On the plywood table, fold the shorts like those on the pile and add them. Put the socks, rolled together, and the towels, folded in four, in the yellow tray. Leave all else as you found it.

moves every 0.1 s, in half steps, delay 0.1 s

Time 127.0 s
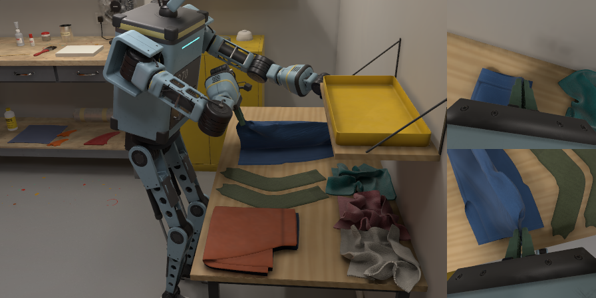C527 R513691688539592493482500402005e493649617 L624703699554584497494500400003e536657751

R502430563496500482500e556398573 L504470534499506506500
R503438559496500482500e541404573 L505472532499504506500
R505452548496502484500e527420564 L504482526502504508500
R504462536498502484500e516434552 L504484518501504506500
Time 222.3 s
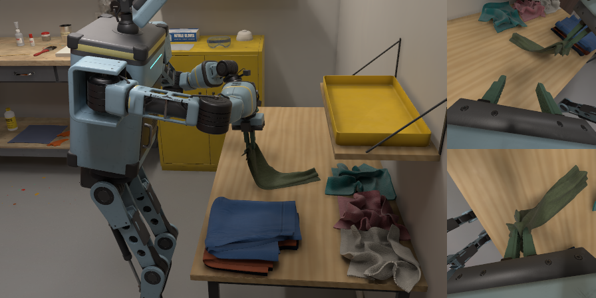C527 R520696636510599504597492477008e488630561 L520688697540570441417500444063e437677766

R537454473499476494500
R539456473499476494500
R541452472498476492500
R543454472498478492500
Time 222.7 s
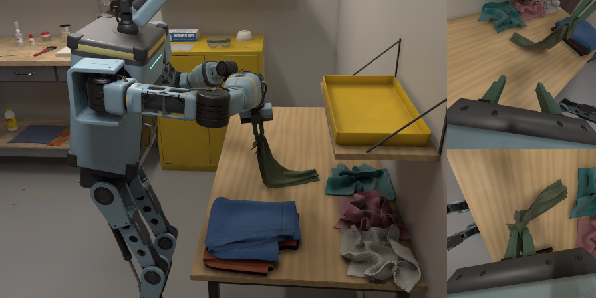C527 R528685630513599505599487495008e487624557 L520688697540570441417500444063e437677766

R543456472498478492500
R543458472498476492500
R543460472496476493500
R540460477498478492500
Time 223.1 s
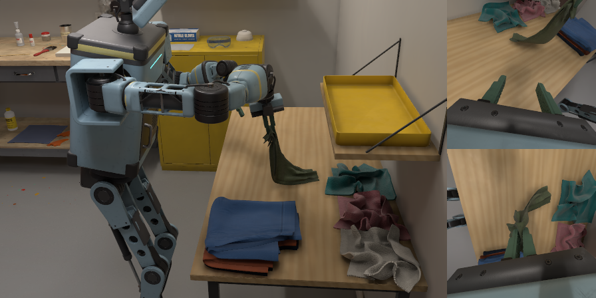C527 R537676624518598507597481512008e487620555 L520688697540571441417500444063e437677766

R534466480498478492500
R530472481498476492500
R526478486498476492500
R518484490498478492500
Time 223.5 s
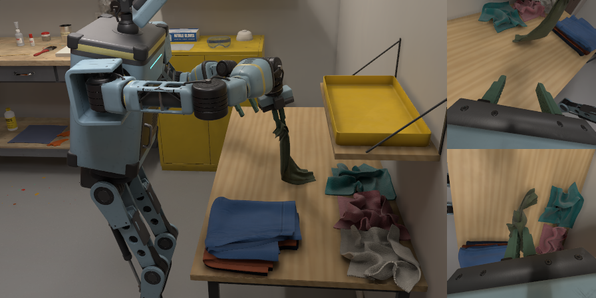C527 R545669620522597509593476529008e486617553 L520688697540571441417500444063e437677766

R509492494
R504498499500496498500e500492500
hold
hold
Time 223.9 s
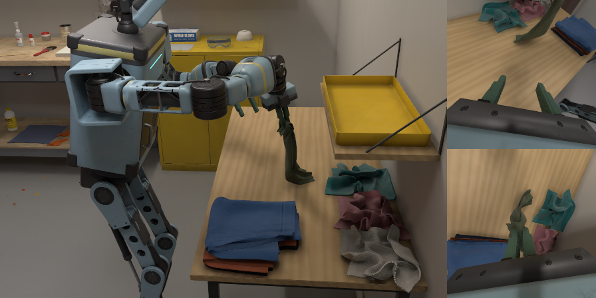C527 R547667619524597510589474537008e486616552 L520688697540571441417500444063e437677766

hold
hold
hold
hold
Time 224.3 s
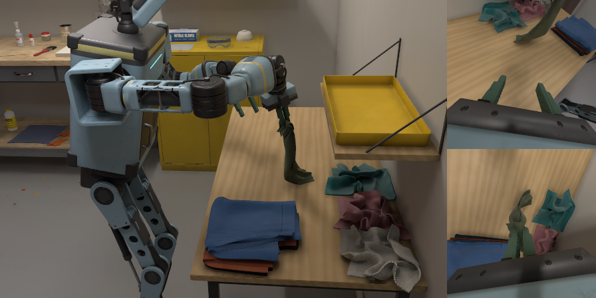C527 R546667619524597510589474537008e486616552 L520688697540571441417500444063e437677766

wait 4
L500500498498500500500
L500498492497498503500
L502496483491496506500
L504494472486494509500e511500495
L504490464482494510500e516496498
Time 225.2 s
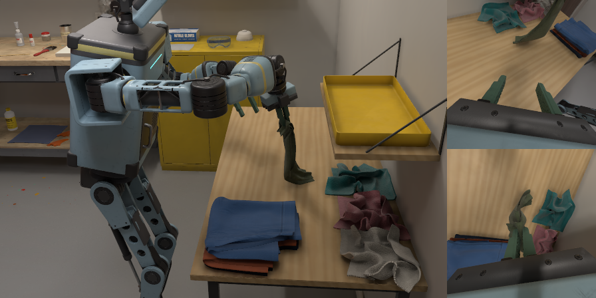C527 R546667619524597510589474537008e486616552 L521688694539569438418495443063e438678765

L505486458476492514500e520498496
L505486450472488521500e523500493
L506482443469486526500e527498492
L504478438465486528500e529496491
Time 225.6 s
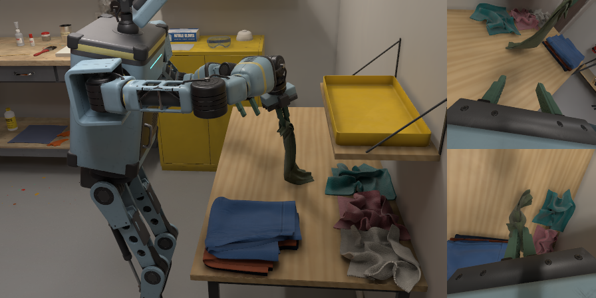C527 R546667619524597510589474537008e486616552 L522685684535561429425474440063e443677764

L503478434462486533500e531496491
L503474432461486538500e535494490
L502472430461484544500e537492490
L501472430460484548500e539490489
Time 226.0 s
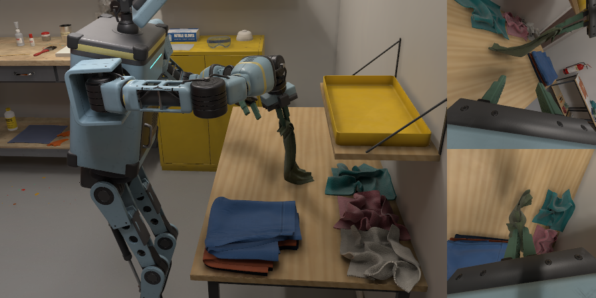C527 R546667619524597510589474537008e486616552 L523680670529549418443440444063e451676761

L501472432461484552500e539488489
L501472434462484558500e540486487
L502472436462486560500e540484487
L503478440463486564500e540482487
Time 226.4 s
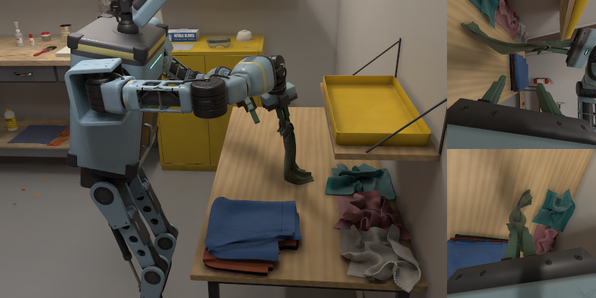C527 R546667619524596510589474537008e486616552 L523674655523534409481410462063e460673759

L504480446466484567500e541480489
L507480451470484568500e539476489
L511488457472486568500e539476489
L514490462472486568500e537474490
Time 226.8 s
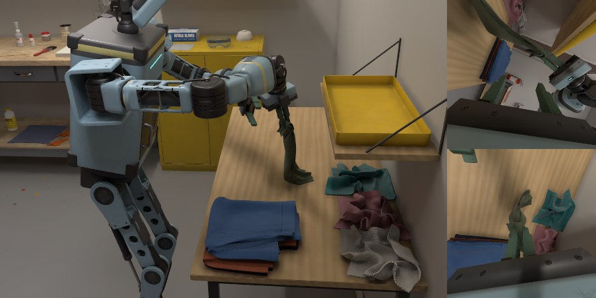C527 R546667619524597510589474537008e486616552 L524670643521522405532406486063e468668756

L515498468474484567500e533474491
L519496473478484565500e531472491
L521502477481484562500e531472491
L523506483482484557500e529474491
